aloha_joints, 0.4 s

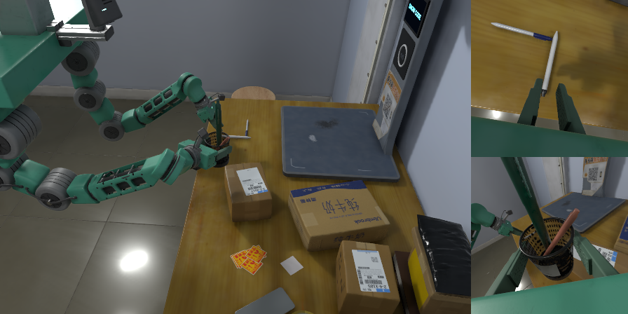R joints 3 -30 82 64 89 -92 151, 534 -60 239, 46 83 -31, 88 -48 0, 75. L joints 9 -2 9 117 147 115 133, 501 296 45, 50 -1 -86, -3 -100 0, 26. Torso joints 132. Base. Camera 659 -985 963, -6 77 -64, 100 7 0
[0.164, -0.038, 0.153, 2.042, 2.571, 2.006, 2.317, 0.25, 0.059, -0.523, 1.424, 1.123, 1.557, -1.600, 2.629, 0.72, 0.132, 0.000, 0.000, 0.000]

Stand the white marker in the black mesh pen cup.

[0.166, -0.039, 0.133, 2.023, 2.593, 1.947, 2.358, 0.25, 0.059, -0.521, 1.423, 1.121, 1.558, -1.599, 2.628, 0.67, 0.132, 0.000, 0.000, 0.000]
